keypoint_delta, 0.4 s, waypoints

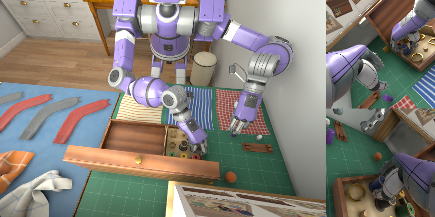R 124 569 229, 6 98 -20, 62 -19 -76, 35, tips 15 21 124, 24 72 126, 6 71 125, -10 42 61. L 259 493 287, -1 100 -3, 33 3 94, 37, tips 15 -21 125, 24 -73 126, 7 -73 126, -10 -40 66. Base. Camera 1379, 0 81 59, 100 0 0

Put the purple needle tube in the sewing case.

R491453505504500496497502503t500500500i500500500m500500500r500498505 L500500500499501496502501504t500500500i500500500m500500500r500500500 B500500500
